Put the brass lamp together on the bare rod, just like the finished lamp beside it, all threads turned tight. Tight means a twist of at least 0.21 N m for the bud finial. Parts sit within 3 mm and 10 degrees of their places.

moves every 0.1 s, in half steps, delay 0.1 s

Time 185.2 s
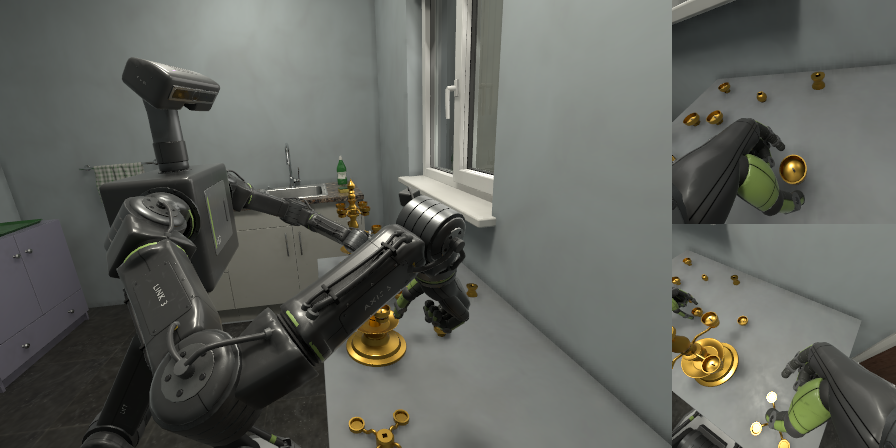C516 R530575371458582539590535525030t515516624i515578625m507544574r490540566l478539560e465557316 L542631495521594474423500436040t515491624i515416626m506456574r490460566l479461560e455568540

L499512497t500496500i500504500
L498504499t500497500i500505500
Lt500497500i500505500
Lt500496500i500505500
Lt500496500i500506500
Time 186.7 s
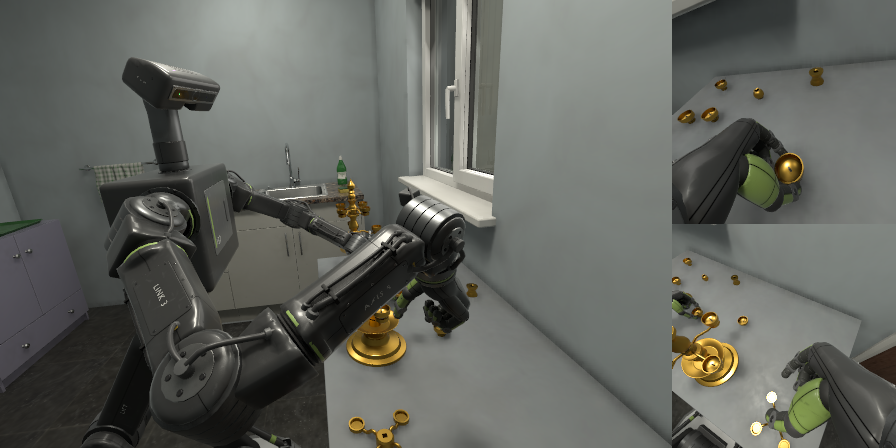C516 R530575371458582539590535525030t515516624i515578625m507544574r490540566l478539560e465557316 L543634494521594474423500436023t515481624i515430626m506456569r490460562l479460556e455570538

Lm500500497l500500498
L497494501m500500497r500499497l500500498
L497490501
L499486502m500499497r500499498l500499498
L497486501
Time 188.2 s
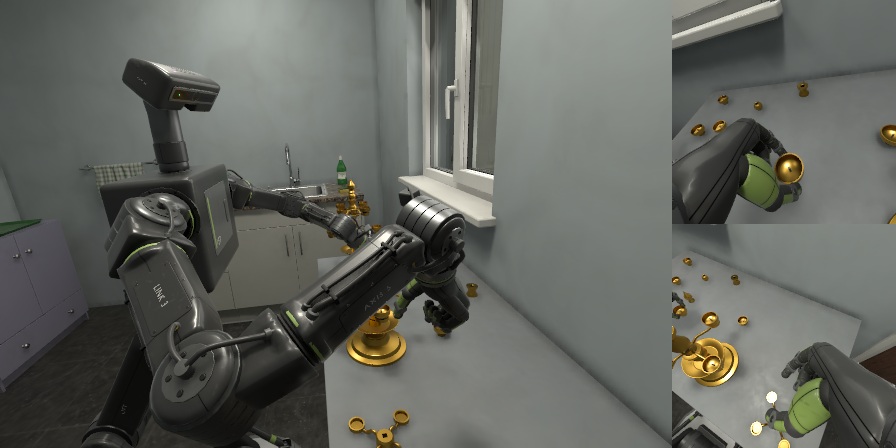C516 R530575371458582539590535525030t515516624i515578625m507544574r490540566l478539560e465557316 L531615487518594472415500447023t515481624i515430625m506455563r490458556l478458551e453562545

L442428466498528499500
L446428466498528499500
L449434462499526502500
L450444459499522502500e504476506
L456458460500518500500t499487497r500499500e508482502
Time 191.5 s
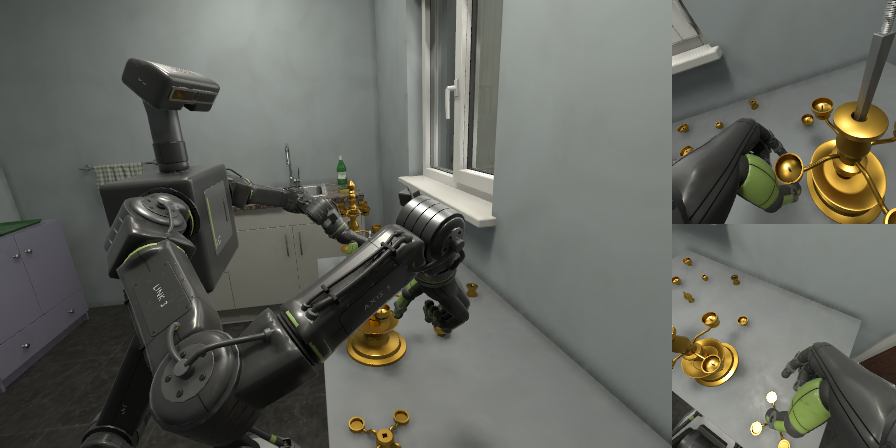C516 R530575371458582539590535525030t515516624i515578625m507544574r490540566l478539560e465557316 L514599461506594466402498480023t515481624i515430625m506455563r490457556l478458551e457558543

R490522492501500492500 Lt499500500i500500501
R485542489500500487500 Lt500502500i500498500
R482558486501498485500 L497496501t500504500i500496500
R478574482502498486500 L496488505t500510500i500488499m500501503r500501502l500501501
R475584479503500484500 L497474510t500510500i500486500m500500506r500500504l501503503
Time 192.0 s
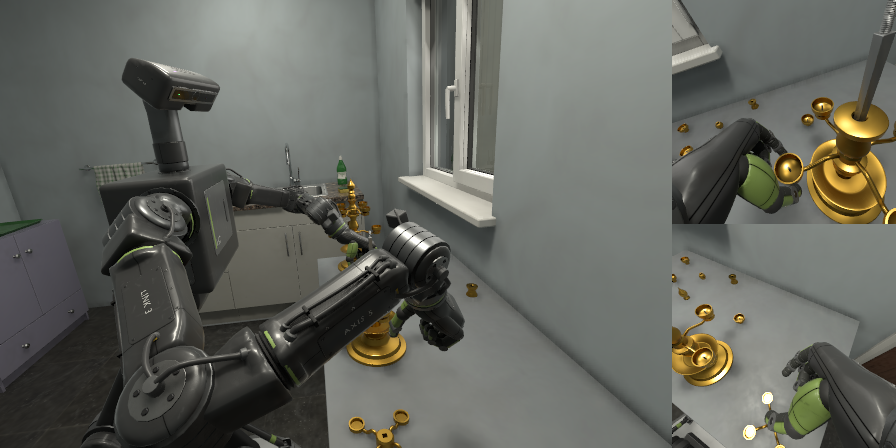C516 R528584369464585539593527526034t515513624i515581625m507544574r490540566l478539560e457560312 L514599461505594466402498480027t515483624i515427626m506455563r490457556l478458551e457558543

R473592481502500482500 L497458516t500506500i500491500m500500506r500501504l501502505
R470592482502500482500 L496444524499500502500t500501500m500500506
R466590483502500482500 L497432535m500501505r500503504l500500502e488454525
R461584483502500482500 L498422544499500504500r500502504l500499503
R463572486501500484500 L499418554499500504500m500500502r500501505
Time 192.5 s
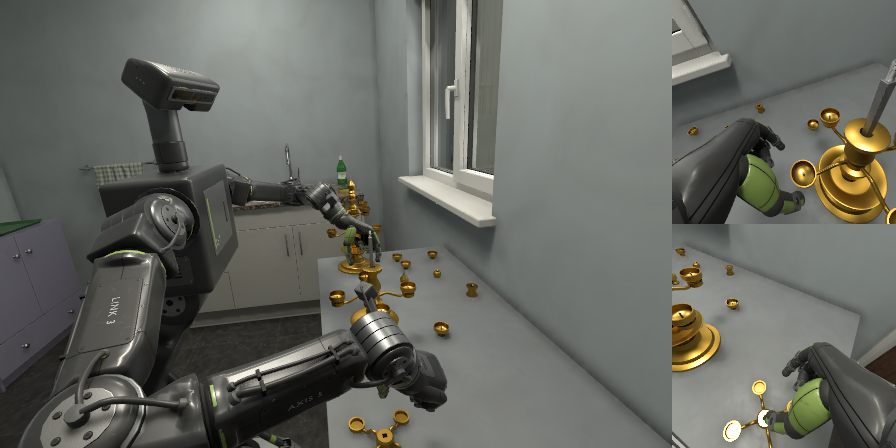C516 R521609363478589540596512527034t515513624i515581625m507544574r490540566l478539560e440561305 L514587466505594466402497479041t515492624i515415626m506456572r490459561l478461556e455551548

R469562492500502487500 L502418564500500506500r500500502l501500502
R479548500501502490500 L506422571500500506500r500500501
R486536504501500492500 L509424575498500506500r500500501l500500501
R494518504 L509426575498500506500l500500501
L509426575500498506500
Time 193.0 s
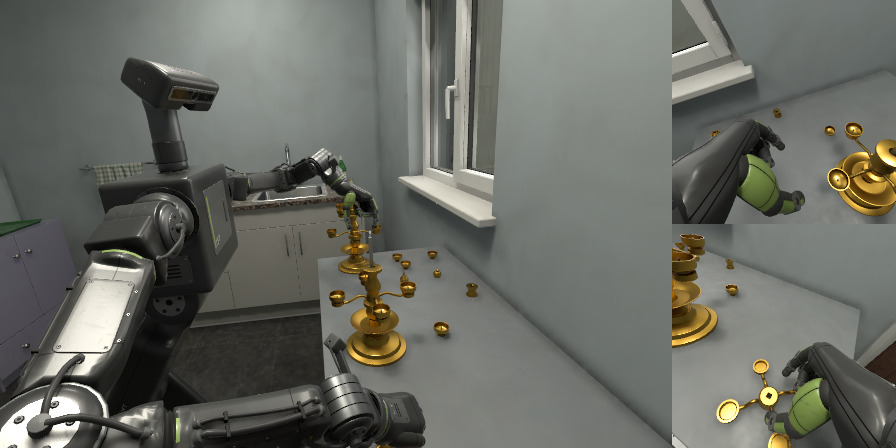C516 R515625361488591541596500526034t515513624i515581625m507544574r490540566l478539560e432561303 L515566483500593464402492479041t515492624i515415626m506456574r490460566l479461559e447539555

L507424570500498506500
L506422565498500506500
R498498499 L503426556498500506500
L500436544500500506500
L500448532501502504500
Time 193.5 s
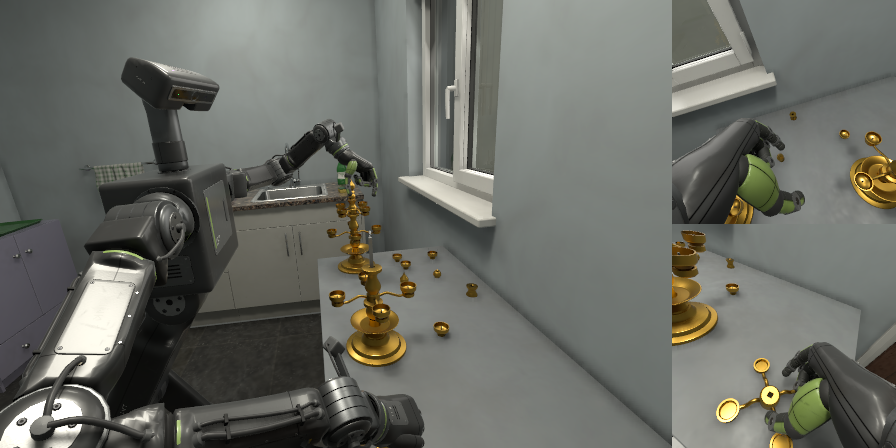C516 R515626361489591541596500526034t515513624i515581625m507544574r490540566l478539560e432562304 L517546501495593463403486479041t515492624i515415626m506456574r490460566l478461559e443532558

L501460523501502504500e505482497
L498478512
hold
L497500501
hold
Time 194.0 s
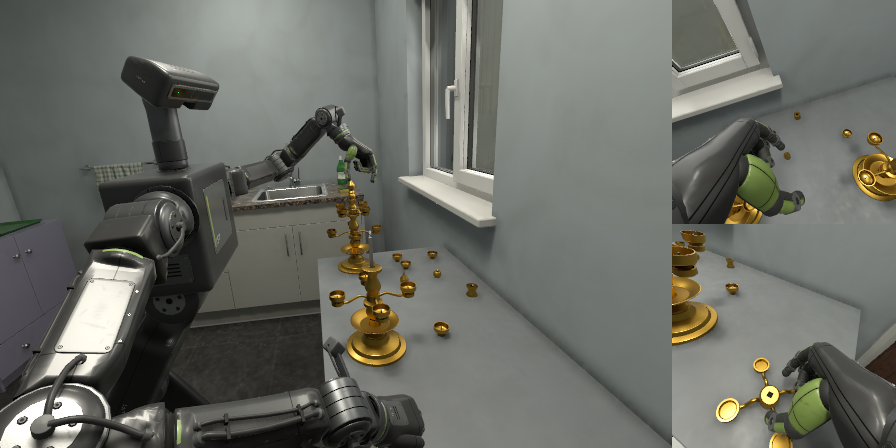C516 R515626361489591541596500526034t515513624i515581625m507544574r490540566l478539560e431561304 L517537506492593463404483480041t515492624i515415626m506456574r490460566l478461559e444528557

hold
hold
R496510507499500497500t500506500i500495500
R493524515499500496500
R493534516499498496500i500495500
R496534511t500504500i500495500
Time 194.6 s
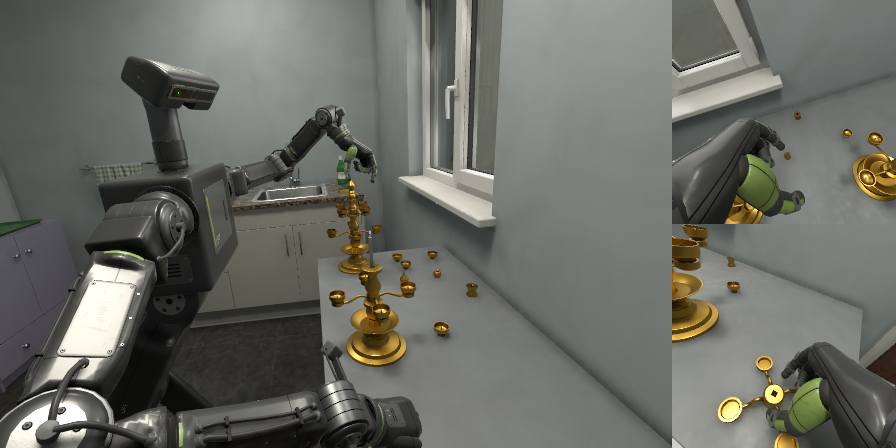C516 R515629363490591540596499527027t515518624i515576625m507544574r490540566l478539560e431563304 L517537506492593463404483480041t515492624i515415626m506456574r490460566l478461559e444529557

R498524508i500495500
R497512503t500503500i500495500
R497504501t500504500i500495500
Ri500495500
Rt500504500i499500500
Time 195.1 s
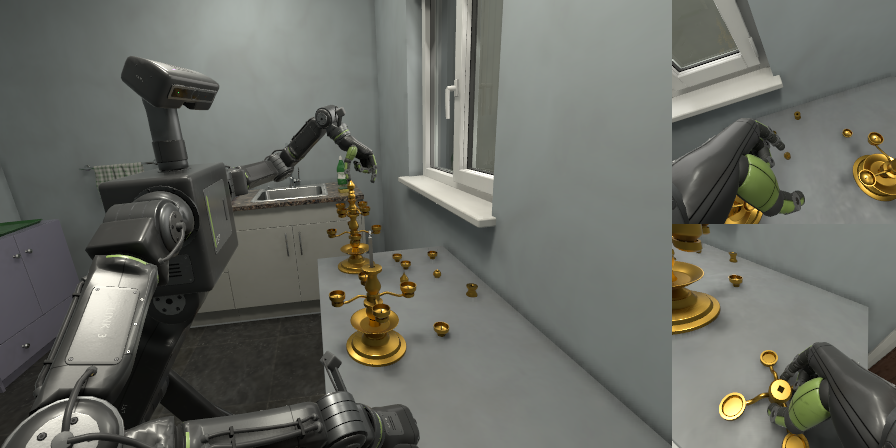C516 R514634364491591540596498527019t515523624i515569626m507544574r490540566l478539560e431568306 L517537506492593463404483480041t515492624i515415626m506456574r490460566l478461559e444529557

R498498499t500499500i500499500
Rt500508498i501490497m500500499r500500499l501501499
Rt501517496i503480495m500500497r500500497l501500497
Rt502524493i504476492l501500497
Ri503477492m500500497r500500497l501500497
Rt502524493i503477492m500500497r500500497l501501497
Rm500500497
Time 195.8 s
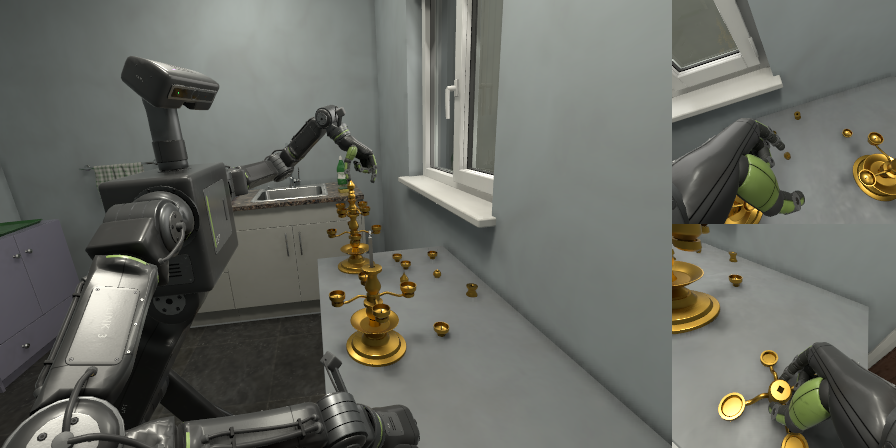C516 R514634364491591540596498527015t515525624i515566625m507544571r490540562l479539556e431568307 L517537506492593463404483480041t515492624i515415626m506456574r490460566l478461559e444529557

Rm500500497r500500497l500500498
R498494499m500500497l500500498
R497490501m500500497r500501497l500500498
R499486502
R500484500t503524493m500500497l500501499
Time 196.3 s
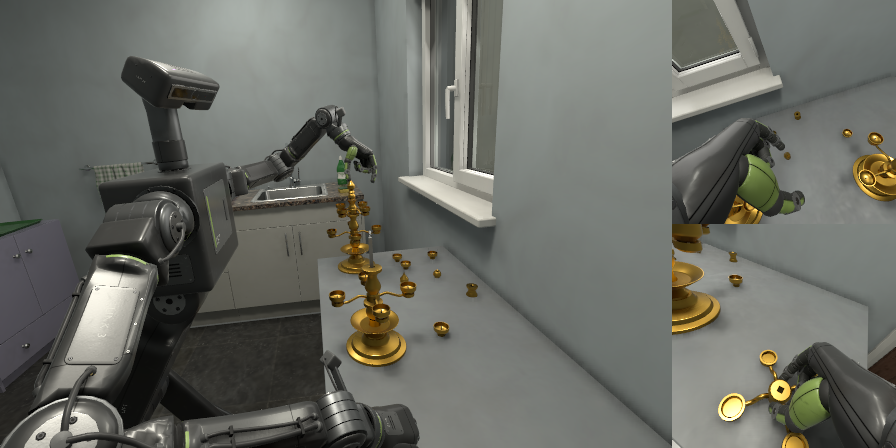C516 R514634364490591540596498527015t515525624i517566625m507544566r490541558l479540552e431567306 L517537506492593463404483480041t515492624i515415626m506456574r490460566l478461559e444529557

R500480500r499501499
R498476499
R499466502
R500456506m500501499r500501499l500501499
R502440513
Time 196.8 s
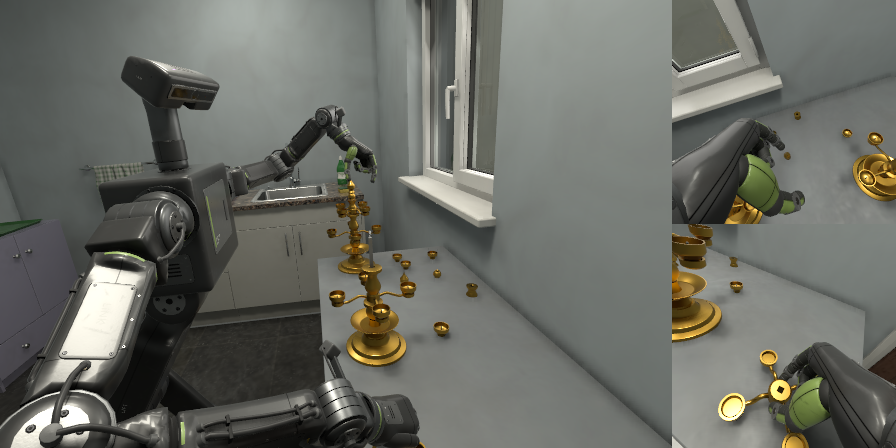C516 R515627365491591540596498527015t515525624i517567625m507544563r490542557l478541551e431563304 L517537506492593463404483480041t515492624i515415626m506456574r490460566l478461559e444529557

R500426525
R502414540500502500500t504524493
R502410553
R502408564
R503408568
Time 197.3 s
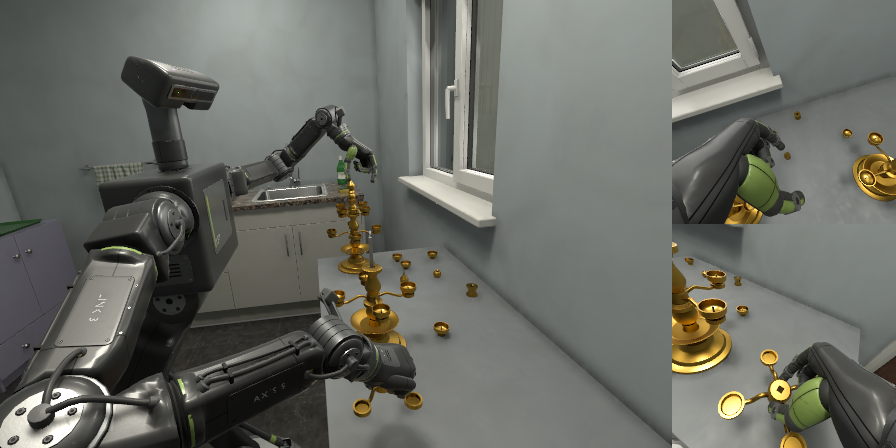C516 R515607375491591540596498526015t516526624i517567625m507545562r490543556l478542551e434559303 L517537506492593463404483480041t515492624i515415626m506456574r490460566l478461559e444529557

R503406568499500502500
R504406566
R504406564
R503404562
R501404561
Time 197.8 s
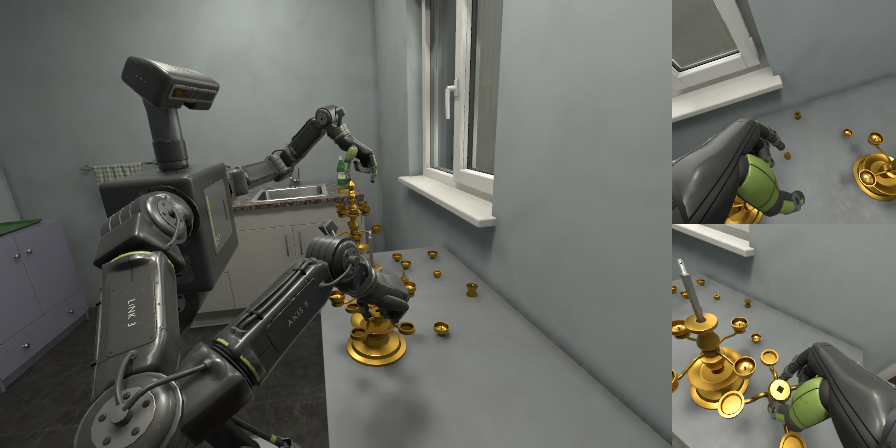C516 R516583393490591540597499526015t516526624i517567625m507545562r490543556l478542551e448565310 L517537506492593463404483480041t515492624i515415626m506456574r490460566l478461559e444529557

R502404564
R502408566
R503410568
R502416572502502501500
R499422573
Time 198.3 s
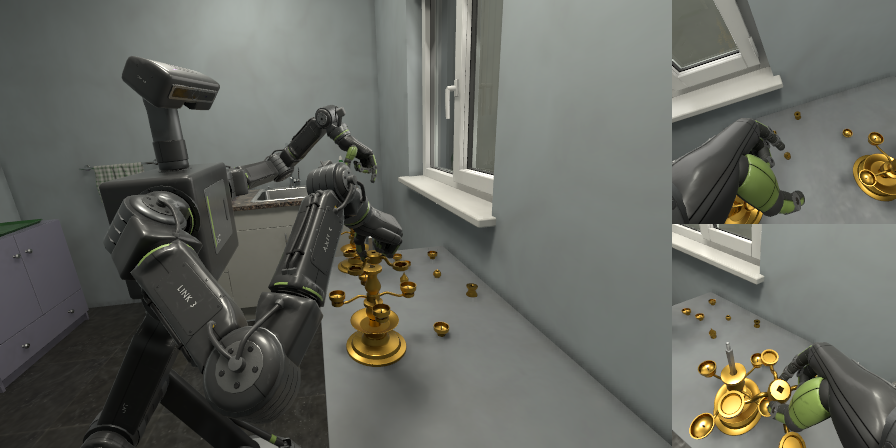C516 R517559411490591541597499526015t516526624i517567625m507545562r490543556l478542551e472563326 L517537506492593463404483480041t515492624i515415626m506456574r490460566l478461559e444529557

R499436567500502500500 L496498499
R498452558
R496476543
R495494528
R496500511502502501500
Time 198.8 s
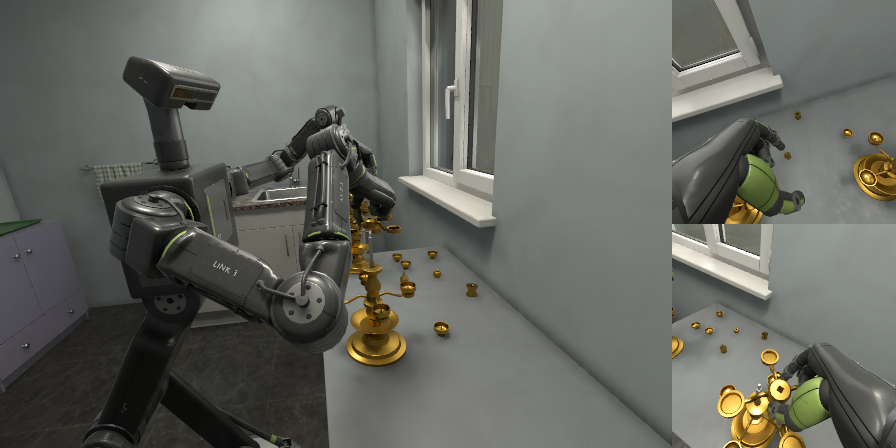C516 R517548427489591541597500525015t517526624i517567625m507545562r490543556l478542551e488555343 L517537507492593463404483480041t515492624i515415626m506456574r490460566l478461559e444529557

R497498501
hold
hold
hold
Rt504524492i502477492
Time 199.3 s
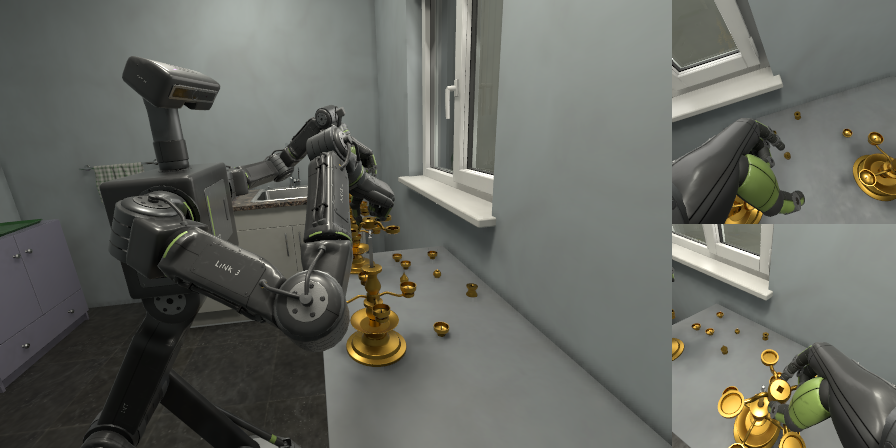C516 R517548428490590541597500524015t517526624i517567625m507545562r490543556l478542551e488555345 L517537506492593463404483480041t515492624i515415626m506456574r490460566l478461559e444529557

R497496495
hold
R497496495
Rt500523492
hold
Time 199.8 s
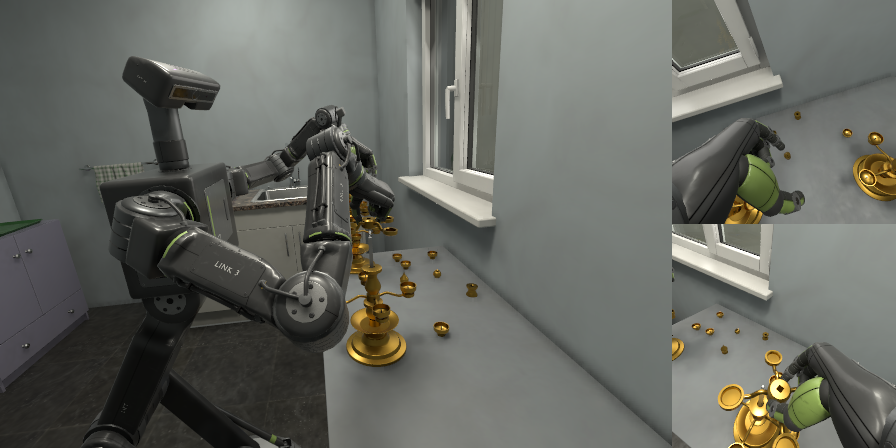C516 R516548428490590541597500524015t519526624i515567625m507545562r490543556l478542551e488555344 L517537506492593463404483480041t515492624i515415626m506456574r490460566l478461559e444529557

hold
R500498506499494497500
R499498515497488495500t499523493
R499500523498484493500
R500502525500482494500
